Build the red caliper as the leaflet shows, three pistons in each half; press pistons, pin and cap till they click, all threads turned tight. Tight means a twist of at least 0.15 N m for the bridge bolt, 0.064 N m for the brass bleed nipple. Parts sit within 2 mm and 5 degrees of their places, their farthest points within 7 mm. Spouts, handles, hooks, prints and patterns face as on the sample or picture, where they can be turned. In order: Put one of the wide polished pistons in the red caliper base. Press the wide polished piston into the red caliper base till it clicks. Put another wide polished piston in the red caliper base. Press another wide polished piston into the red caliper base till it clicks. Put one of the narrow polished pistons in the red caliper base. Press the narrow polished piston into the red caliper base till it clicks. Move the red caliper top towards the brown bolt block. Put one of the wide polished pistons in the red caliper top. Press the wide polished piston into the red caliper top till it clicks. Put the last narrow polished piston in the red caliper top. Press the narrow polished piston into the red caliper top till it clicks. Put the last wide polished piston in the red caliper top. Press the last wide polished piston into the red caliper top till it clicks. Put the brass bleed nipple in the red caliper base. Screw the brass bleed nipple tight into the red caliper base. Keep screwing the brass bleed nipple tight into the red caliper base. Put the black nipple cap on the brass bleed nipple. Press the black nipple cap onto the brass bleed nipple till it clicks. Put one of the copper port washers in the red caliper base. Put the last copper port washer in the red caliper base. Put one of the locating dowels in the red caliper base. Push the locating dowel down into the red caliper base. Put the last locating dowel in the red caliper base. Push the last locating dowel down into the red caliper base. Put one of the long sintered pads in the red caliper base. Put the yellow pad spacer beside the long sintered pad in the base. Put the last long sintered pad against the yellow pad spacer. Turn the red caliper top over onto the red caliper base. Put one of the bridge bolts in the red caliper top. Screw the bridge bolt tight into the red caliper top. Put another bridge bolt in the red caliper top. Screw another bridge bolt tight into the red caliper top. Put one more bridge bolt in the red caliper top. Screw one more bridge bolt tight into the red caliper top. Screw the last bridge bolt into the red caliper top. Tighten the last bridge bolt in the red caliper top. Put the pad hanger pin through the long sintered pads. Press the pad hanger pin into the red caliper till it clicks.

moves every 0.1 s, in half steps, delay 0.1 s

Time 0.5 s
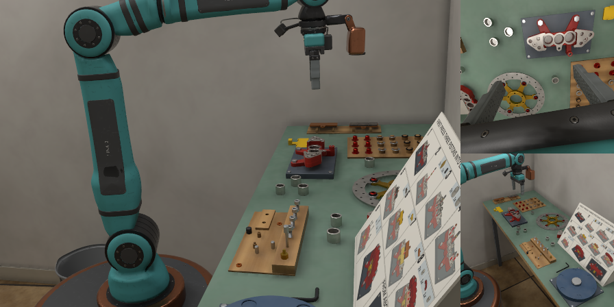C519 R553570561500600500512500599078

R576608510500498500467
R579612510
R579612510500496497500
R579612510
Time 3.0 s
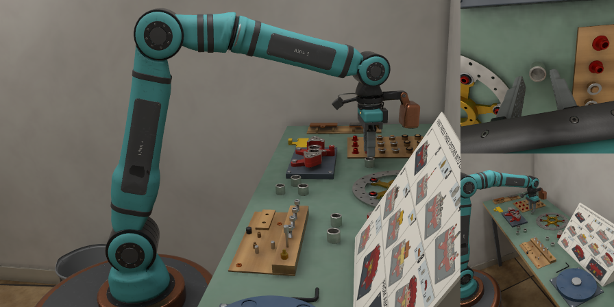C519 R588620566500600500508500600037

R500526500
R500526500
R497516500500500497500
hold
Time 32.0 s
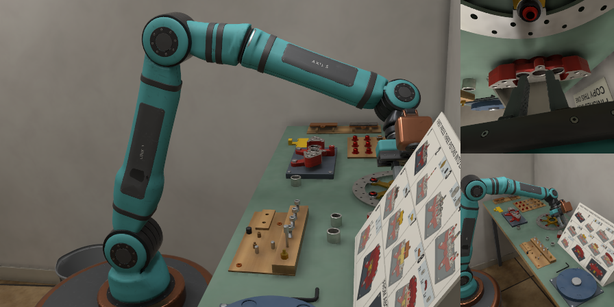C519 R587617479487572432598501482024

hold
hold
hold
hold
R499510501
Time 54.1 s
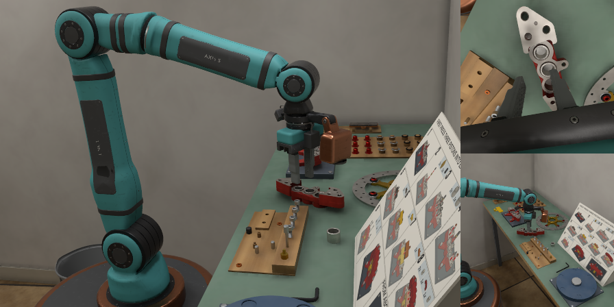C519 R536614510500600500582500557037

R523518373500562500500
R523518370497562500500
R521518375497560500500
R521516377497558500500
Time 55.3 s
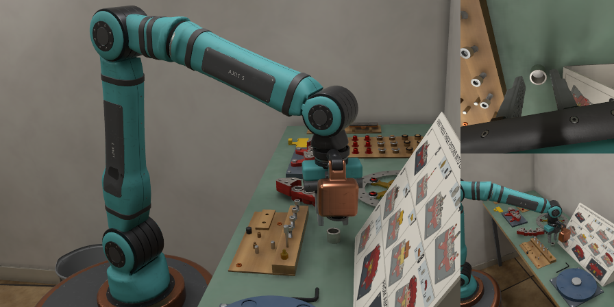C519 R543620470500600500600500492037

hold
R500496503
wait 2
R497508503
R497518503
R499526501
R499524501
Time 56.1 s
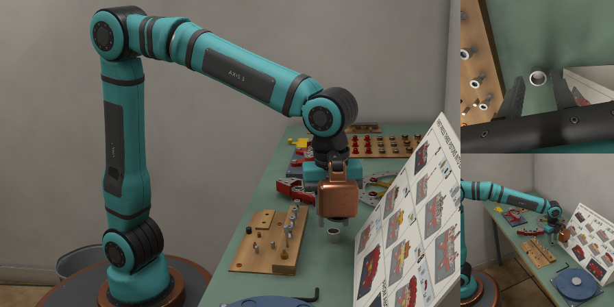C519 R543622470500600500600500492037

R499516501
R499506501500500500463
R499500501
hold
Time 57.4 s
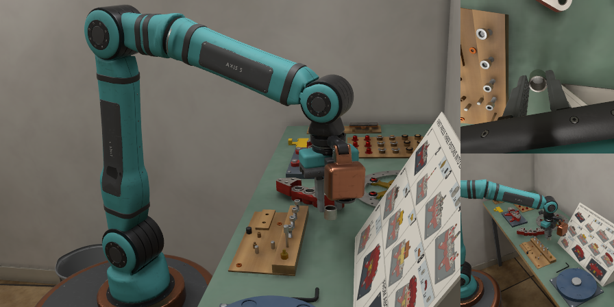C519 R543615484500600500598500521025

R500472633501422499500
R498474632501424499500
R497482622501428499500
R497500589501448499500
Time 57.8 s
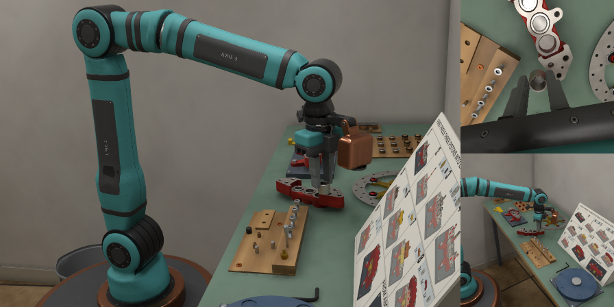C519 R543611506500600499579500561025

R497518552501470499500
R498522521503488500500
hold
hold
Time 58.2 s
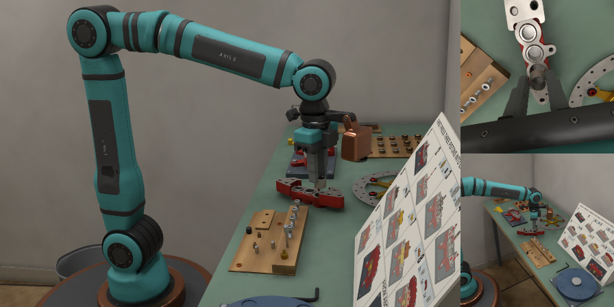C519 R543614512500600501570500572025

hold
hold
R500504500
R497512500
R497518500
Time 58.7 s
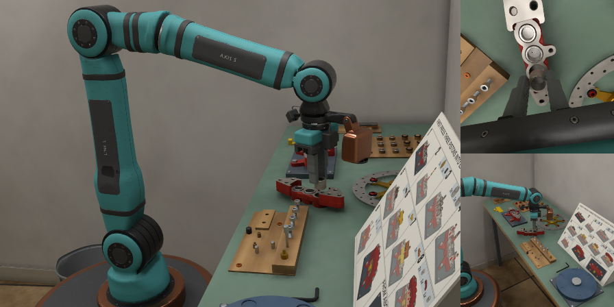C519 R544615512500600501570500572025

R497518500
R497516500
R499516501
R499516501
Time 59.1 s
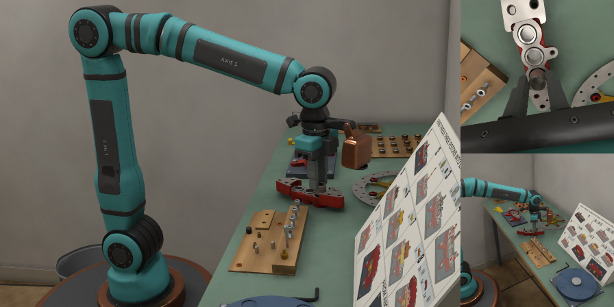C519 R543618512500600501570500572025

R499518501
R499518501
R499516501
hold
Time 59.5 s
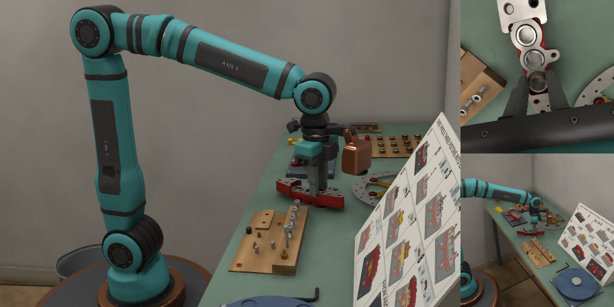C519 R543622512500600501570500572025

R499504501
hold
hold
hold
R499498501499500501510
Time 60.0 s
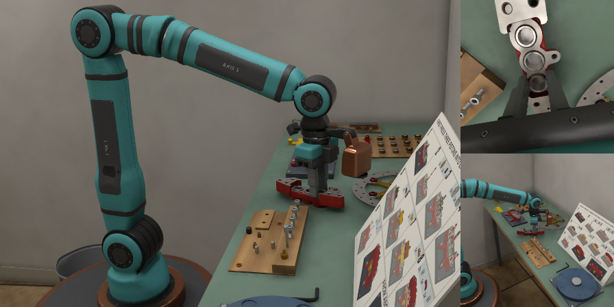C519 R543622512500600501570500572025

R499498501499500501508
hold
hold
R497496500
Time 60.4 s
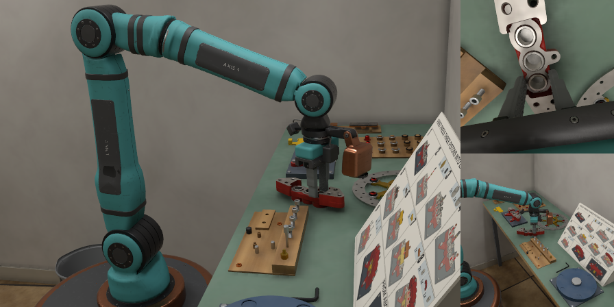C519 R543622512499600500570501572033

R497492500
R497486500
hold
R500492500500500497479
R503496497
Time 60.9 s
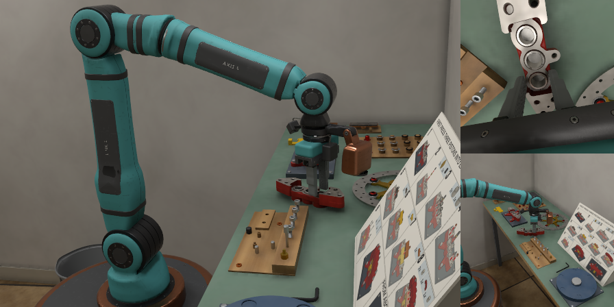C519 R543621512499600500570500572033

R504498496
R504504496500500500500
R501510499
R500516500
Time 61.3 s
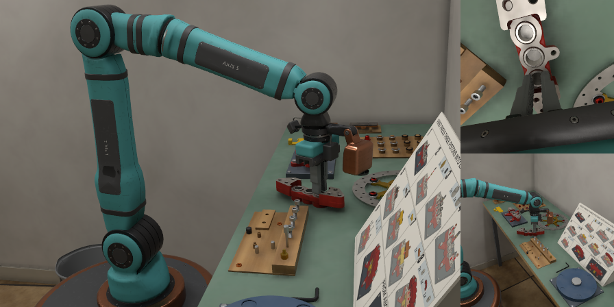C519 R544621511500600500570500572012

R499520501
R499526501
R499530501
R499530501
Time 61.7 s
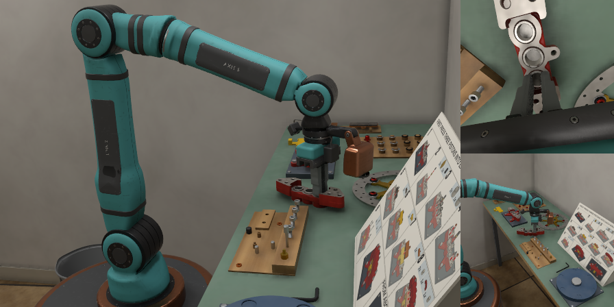C519 R544622511501600500570500572012

hold
R497520500
R497512500
R497502500
R499490501
R499476501
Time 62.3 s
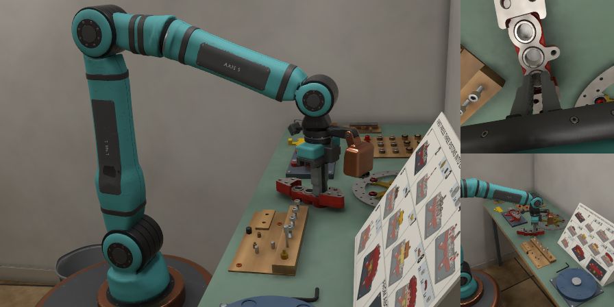C519 R544622511500600500570500572012

R496460498
R488444479500494500500
R477438453500488500510
R464450421500482500500
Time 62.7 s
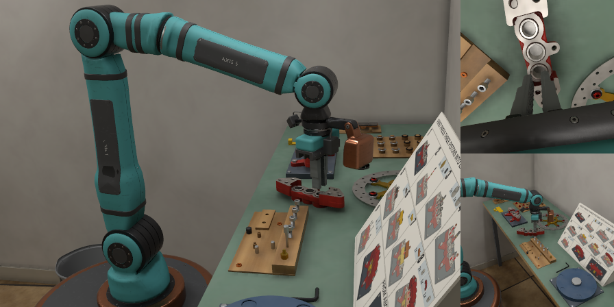C519 R543614508500600500568500573021

R453466399500478500500
R449480386500474500500
R446486380499472501500
R446486380497472500500
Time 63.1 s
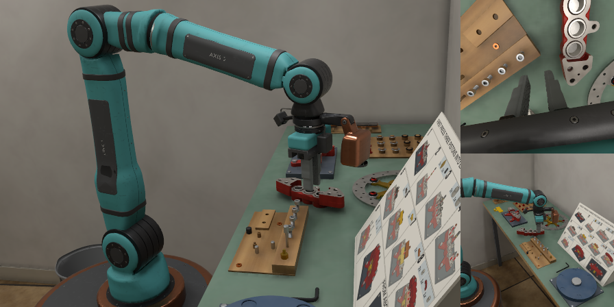C519 R535610490500600501557499582022

R445486379497472500500
R445486379499472499500
R446486377499472501500
R448486379499472501500
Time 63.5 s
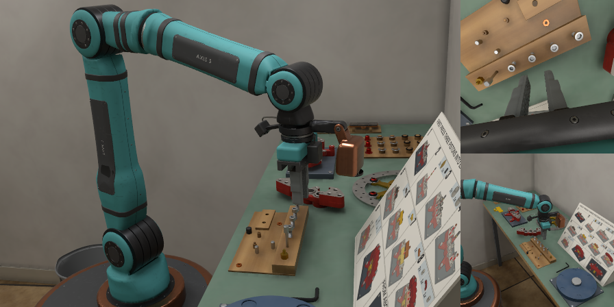C519 R526608469501600501542499591022

R447490381499472501500
R450512393499474501500
R458534410499478501500
R473550443
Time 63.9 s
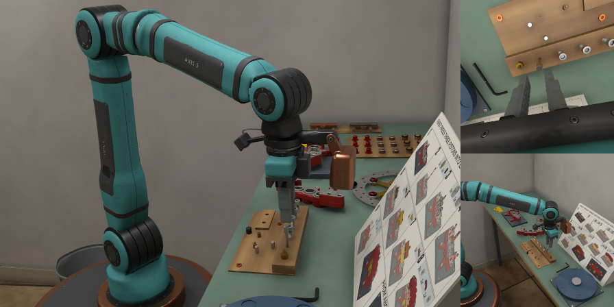C519 R518609450500600501528499596022

R486546471
R494530494499498499500
R497512500
hold
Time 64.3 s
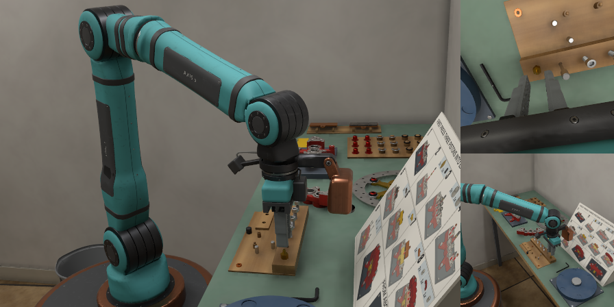C519 R516616447500600500525500597022

hold
hold
R499508501
R499518501
R499526501
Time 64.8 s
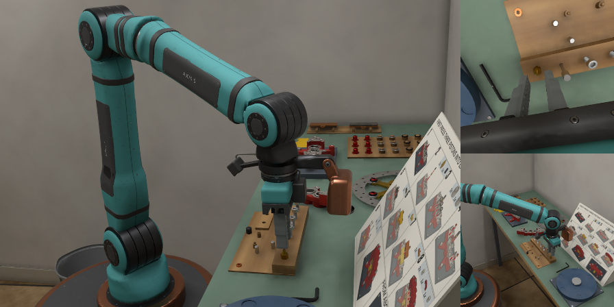C519 R516617447500600500525500597022

R500528503
R500526503
R499522501
R499514501
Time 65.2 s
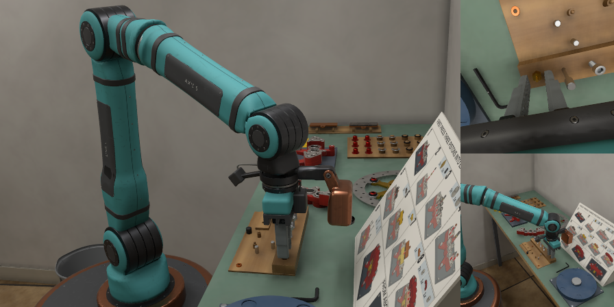C519 R516622447500600500525500597022

hold
hold
hold
R499498501499500501478
hold
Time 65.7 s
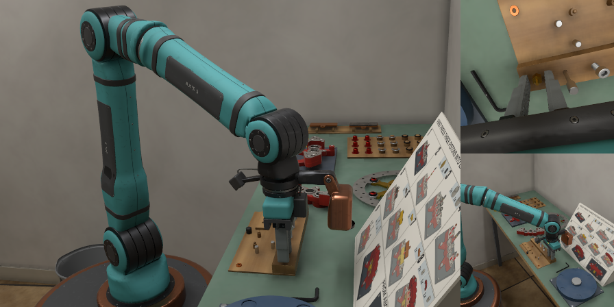C519 R516623447500600500525500597022

hold
hold
R497488503
R497472503
R498442504
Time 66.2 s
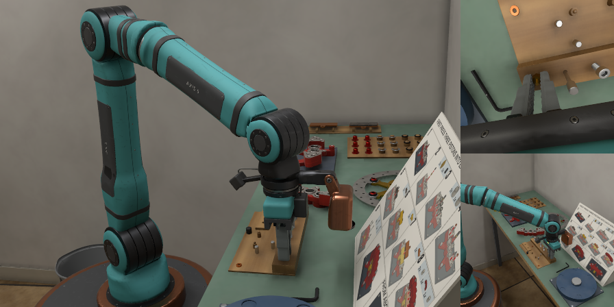C519 R516623447500600500525500597011

R501410510
R511400531
R521416568
R534448603500498500500
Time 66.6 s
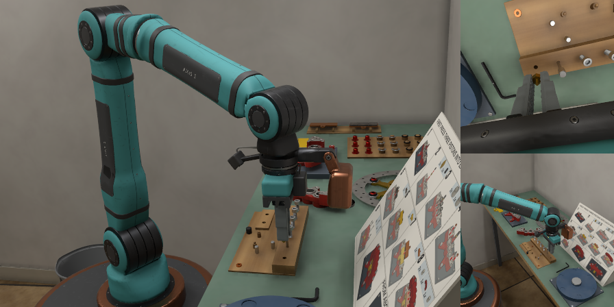C519 R517609449500600499525501597011

R541478624
R545496631501498499500
R545504631
R547506633501498499500
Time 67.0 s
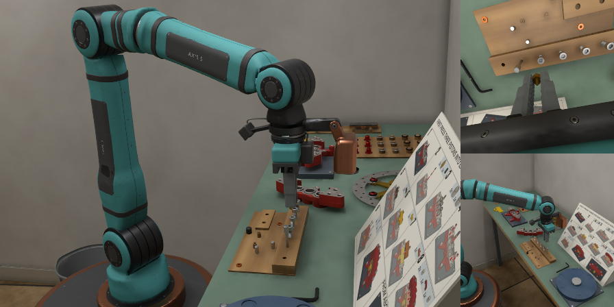C519 R524605469500600499524501597011

R545506634
R546506635501498499500
R545508634
R545508634501498499500
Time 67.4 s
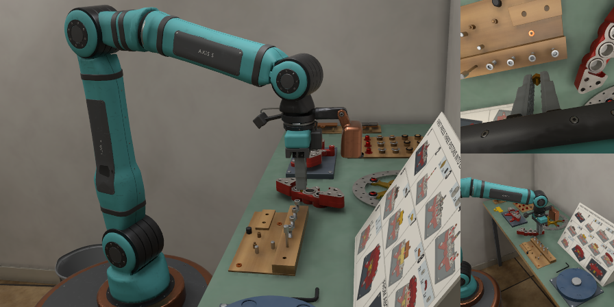C519 R532606491500600499523501597011

R545506634
R545506634
R545506634503498500500
R547508633
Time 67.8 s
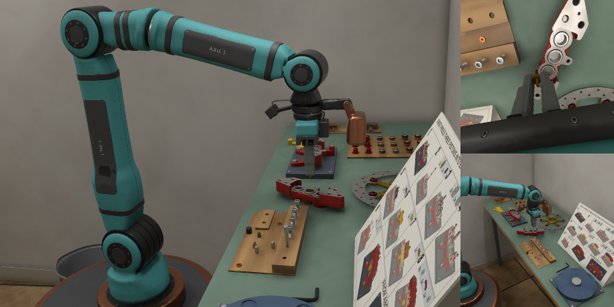C519 R540608514500600499522501597011

R548508634
R548508634501498499500
R546506635
R545506634501498499500
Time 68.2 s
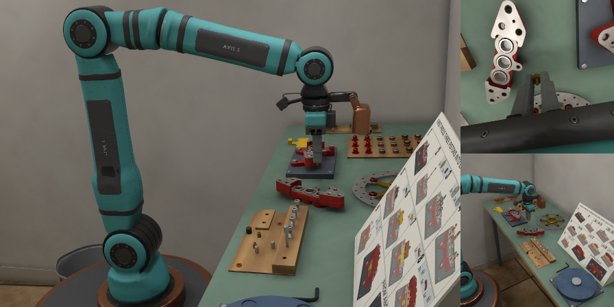C519 R549609536500600499521501598011

R547508633
R547508633
R547508633501498499500
R545508631
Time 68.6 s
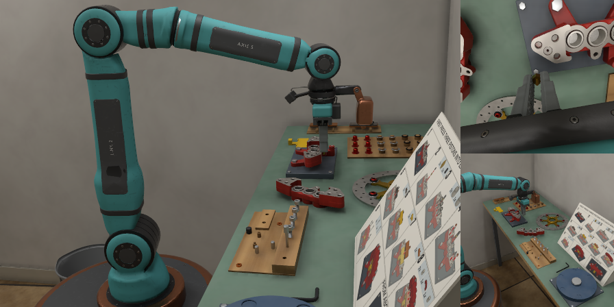C519 R557610559500600499521501598011

R545506628
R540508611503498500500
R529512583
R517512550
